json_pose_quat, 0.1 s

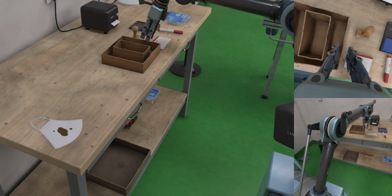R 460 878 736, -1 33 -94, 100 4 0, 30. Camera -763 350 1345, 74 31 -59, 41 -91 3
{"arm": {"position": [0.460, 0.878, 0.736], "rotation": [0.122, -0.683, -0.710, -0.117], "gripper": 0.030}}

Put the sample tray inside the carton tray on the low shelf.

{"arm": {"position": [0.460, 0.881, 0.707], "rotation": [0.122, -0.682, -0.712, -0.116]}}
